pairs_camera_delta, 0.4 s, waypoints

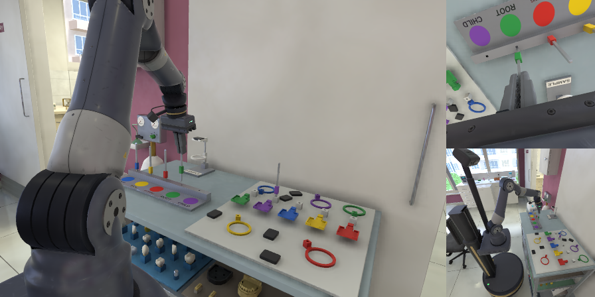R -140 4 897, 7 91 40, -84 -17 52, 4. Base. Camera 383, 4 -97 -24

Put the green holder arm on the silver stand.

position x=+1 y=+3 z=+0 rotation rx=-0.6 ry=-0.1 rz=+0.1 grip=-4 | base forward=+0 left=+0 turn_left=+0.0
